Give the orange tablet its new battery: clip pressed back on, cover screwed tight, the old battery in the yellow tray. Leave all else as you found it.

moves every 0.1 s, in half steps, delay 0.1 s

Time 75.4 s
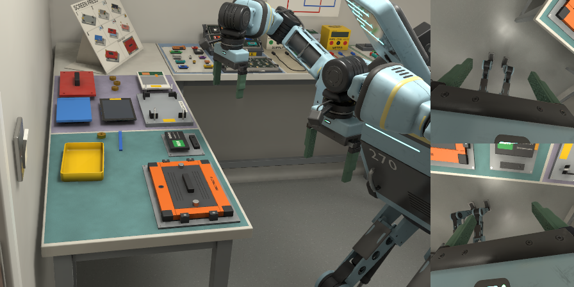C526 R523635606500600500447500585110e566597667 L575636497500600500446500584110e629594443

hold
B504500501
B515502504
B530504507
B544505510
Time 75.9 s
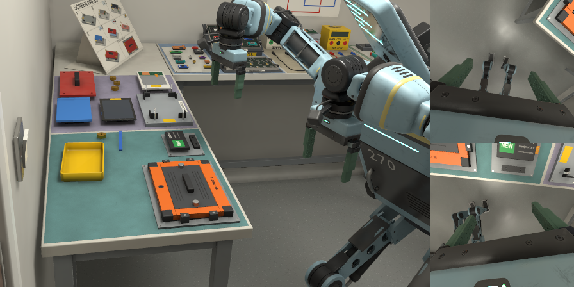C526 R519634601500600499446500584110e560598662 L572636493499600500445500584110e626594438

B553506512
B557506513
B556506512
B551506511
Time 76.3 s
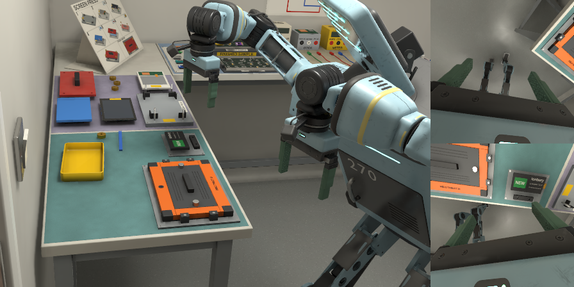C526 R497635579500600500443500582110e538597643 L554637473500600500442500581110e612594422

B542505510
B530503507
B515502503
hold
